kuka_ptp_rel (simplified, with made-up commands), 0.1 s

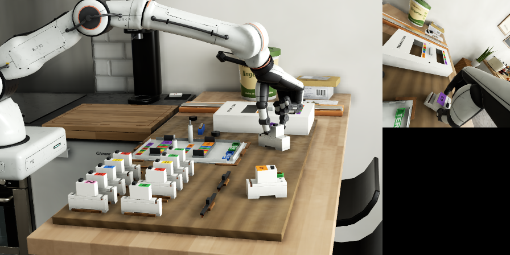R joints -5 55 51 18 65 -85, 831 190 84, 0 0 -100, 54 84 0, 27, tips 21 33 177, 22 100 178, 9 62 106, -14 57 94, -30 55 85. Torso joints 582. Base. Camera 1034 -1577 544, -24 94 -25, 97 24 -4

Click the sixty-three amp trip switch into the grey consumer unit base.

PTP_REL {A1 0.00, A2 -0.01, A3 0.20, A4 0.14, A5 -0.19, A6 -0.07}
GRIP(26.6)
